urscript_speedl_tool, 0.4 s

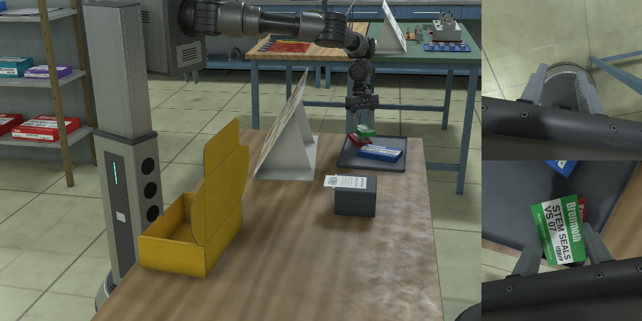R 421 670 1931, 5 98 -17, -96 0 -28, 53. L -226 575 2358, 13 98 17, 78 0 -62, 40. Base. Camera 726, -1 37 93, 100 3 0

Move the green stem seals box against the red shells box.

speedl(in_tool([-0.012, 0.016, -0.003, -0.04, 0.00, 0.26]), a=5) # right
rq_move(144) # right
speedl(in_tool([0.000, 0.000, 0.000, 0.00, 0.00, 0.00]), a=5) # left
rq_move(162) # left
set_base([0.000, 0.000, 0.000])
